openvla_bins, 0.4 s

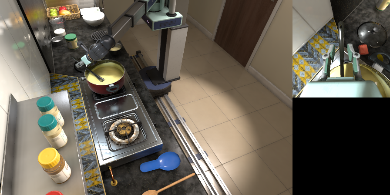R -407 -212 1208, -69 17 70, 46 -65 61, 36. Base. Camera 996, 1 -68 -73

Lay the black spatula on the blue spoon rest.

128 128 128 128 128 128 0 128 128 128
